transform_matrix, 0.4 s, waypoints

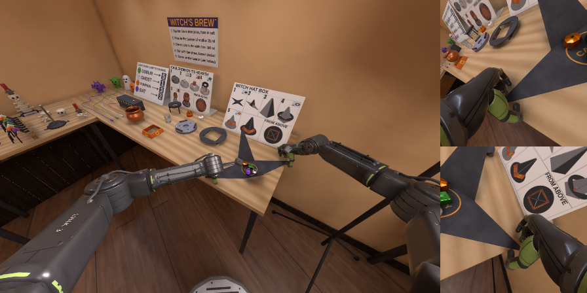R 612 -356 17, -2 2 -100, 99 17 -1, 28, tips 16 17 107, 16 77 107, 6 43 74, -10 40 66, -22 39 59. L 547 4 -1, 0 -1 -100, -98 -18 0, 29, tips 16 -17 107, 16 -78 108, 6 -43 74, -10 -40 66, -22 -39 60. Base. Head -3 41. Camera 109 -6 577, 75 -4 -66, -5 -100 0
right matrix: -0.165 0.986 -0.015 0.612 0.986 0.165 0.017 -0.356 0.019 -0.012 -1.000 0.017; gripper: 0.028; thumb: 0.016 0.017 0.107; index: 0.016 0.077 0.107; middle: 0.006 0.043 0.074; ring: -0.010 0.040 0.066; little: -0.022 0.039 0.059
left matrix: 0.176 -0.984 -0.003 0.547 -0.984 -0.176 -0.008 0.004 0.008 0.004 -1.000 -0.001; gripper: 0.029; thumb: 0.016 -0.017 0.107; index: 0.016 -0.078 0.108; middle: 0.006 -0.043 0.074; ring: -0.010 -0.040 0.066; little: -0.022 -0.039 0.060
base: 0.000 0.000 0.000
head: -0.049 0.721

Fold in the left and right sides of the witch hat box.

right matrix: -0.164 0.986 -0.012 0.611 0.986 0.165 0.015 -0.357 0.017 -0.009 -1.000 -0.010; thumb: 0.015 0.017 0.107; index: 0.015 0.077 0.107; little: -0.021 0.039 0.059
left matrix: 0.177 -0.984 -0.001 0.546 -0.984 -0.177 -0.008 0.003 0.008 0.002 -1.000 -0.010; gripper: 0.020; thumb: 0.017 -0.023 0.106; index: 0.017 -0.071 0.108; little: -0.021 -0.039 0.060
